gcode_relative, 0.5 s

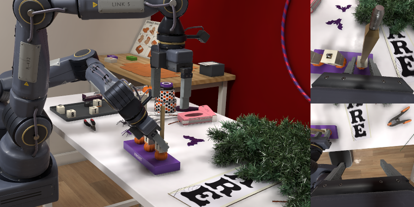R 321 -501 302, 0 0 -100, 0 -100 0, 110. L 452 -278 81, 64 -6 -77, -9 -100 0, 38. Base. Camera -254 -1316 571, 53 80 -27, 84 -54 3

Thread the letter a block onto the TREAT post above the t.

T2 G91 G1 X-29.2 Y6.2 Z5.3
